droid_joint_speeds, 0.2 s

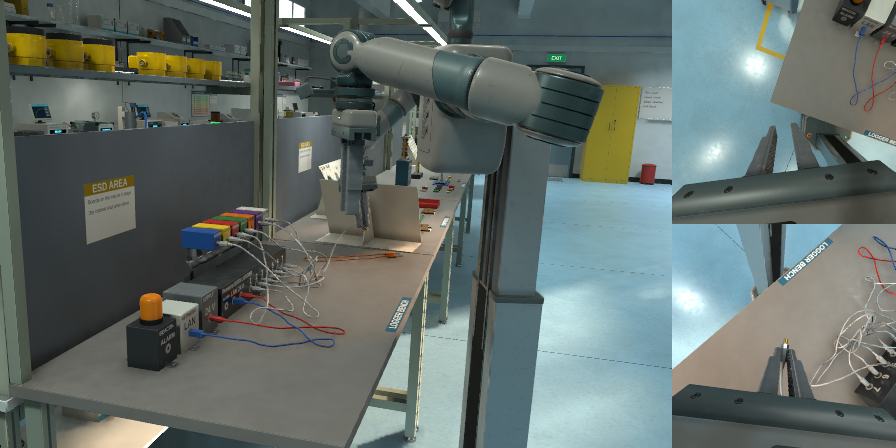R joints 53 100 -99 119 100 -49 -104, 231 -492 983, -14 36 -92, 94 35 -1, 13. L joints 129 99 -117 134 -86 103 -132, 333 496 1219, 0 0 -100, 20 -98 0, 27. Torso joints 922. Base. Camera 392 1532 1405, -3 -98 -21, -100 3 4

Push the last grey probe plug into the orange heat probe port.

[0.00, 0.00, 0.15, 0.29, -0.32, 0.37, 1.63, 1.00, 0.00, 0.00, 0.00, 0.00, 0.00, 0.00, 0.00, 0.79, 0.000, 0.000, 0.000, 0.00]
